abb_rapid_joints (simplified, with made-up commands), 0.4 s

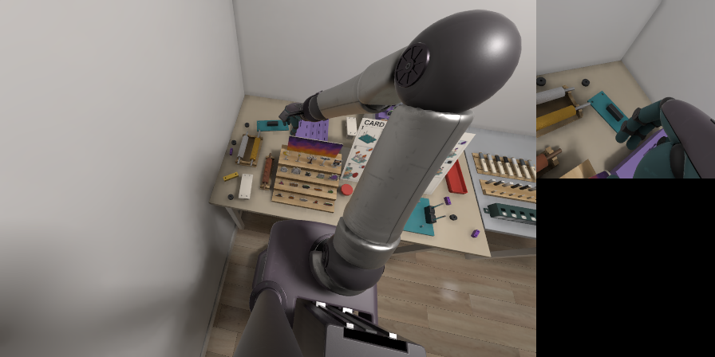R joints -3 30 13 111 59 9 -73, 524 184 258, -5 7 -100, 86 51 0, 36, tips 15 21 124, 24 72 126, 6 73 126, -10 40 66, -21 39 59. Torso joints 867. Base. Camera 2 166 880, 42 8 -90, 19 -98 0
MoveAbsJ [-3.5,30.4,13.2,111.2,58.7,9.1,-72.5], v10, fine, tool0;
g_MoveTo 36.2;
Set_thumb [15.2,21.3,124.0];
Set_index [23.8,72.2,125.9];
Set_middle [6.3,72.9,125.7];
Set_ring [-10.0,40.2,65.6];
Set_little [-21.4,38.7,59.4];
Set_torso [866.8];
Set_base [0.0,0.0,0.0];

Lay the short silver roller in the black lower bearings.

MoveAbsJ [-8.2,39.6,13.7,99.4,50.0,18.5,-79.6], v150, fine, tool0;
g_MoveTo 36.1;
Set_thumb [15.3,21.4,124.0];
Set_index [23.8,72.1,125.9];
Set_middle [6.3,72.5,126.0];
Set_ring [-10.0,40.2,65.8];
Set_little [-21.1,38.7,59.4];
Set_base [0.1,-0.1,0.0];
